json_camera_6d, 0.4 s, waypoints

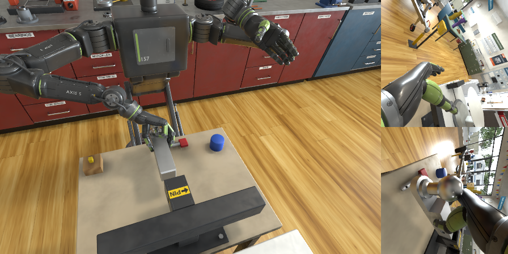R -104 66 734, 22 96 18, 90 -27 34, 43, tips 23 17 124, 25 76 126, 8 75 126, -10 43 56, -22 41 51. L 235 -219 575, -5 77 -63, -93 -28 -26, 96, tips 15 12 123, 21 -106 124, 4 -106 125, -13 -107 122, -28 -104 102. Base. Camera 1427, 5 -71 -70
{"right": {"position": [-0.104, 0.066, 0.734], "rotation": [-0.372, -0.092, 0.924, 0.903, -0.268, 0.336], "gripper": 0.043, "thumb": [0.023, 0.017, 0.124], "index": [0.025, 0.076, 0.126], "middle": [0.008, 0.075, 0.126], "ring": [-0.010, 0.043, 0.056], "little": [-0.022, 0.041, 0.051]}, "left": {"position": [0.235, -0.219, 0.575], "rotation": [0.373, -0.574, -0.729, -0.926, -0.276, -0.257], "gripper": 0.096, "thumb": [0.015, 0.012, 0.123], "index": [0.021, -0.106, 0.124], "middle": [0.004, -0.106, 0.125], "ring": [-0.013, -0.107, 0.122], "little": [-0.028, -0.104, 0.102]}, "base": [0.000, 0.000, 0.000]}

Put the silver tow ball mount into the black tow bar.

{"right": {"position": [-0.103, 0.061, 0.729], "rotation": [-0.368, -0.084, 0.926, 0.903, -0.272, 0.334], "gripper": 0.028, "thumb": [0.021, 0.065, 0.104], "index": [0.022, 0.050, 0.118], "middle": [0.006, 0.051, 0.116], "ring": [-0.011, 0.043, 0.056], "little": [-0.021, 0.041, 0.052]}, "left": {"position": [0.234, -0.220, 0.575], "rotation": [0.372, -0.575, -0.728, -0.926, -0.276, -0.256], "gripper": 0.096, "thumb": [0.015, 0.012, 0.123], "index": [0.021, -0.106, 0.124], "middle": [0.004, -0.106, 0.125], "ring": [-0.013, -0.107, 0.122], "little": [-0.028, -0.104, 0.102]}, "base": [0.000, 0.000, 0.000]}
